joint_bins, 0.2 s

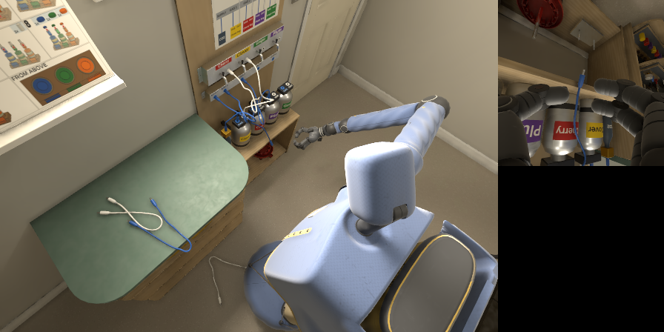R joints 3 85 -54 97 1 15 -30, 579 -619 581, 59 44 -68, -60 80 0, 30, tips 0 -27 159, 15 26 160, -15 26 160. Torso joints 638. Base. Camera 151 317 1950, 32 -36 -88, -69 -72 5

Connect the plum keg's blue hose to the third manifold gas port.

124 117 129 132 151 107 135 51 128 128 128 128 128 128 128 128 128 128 128 128 128
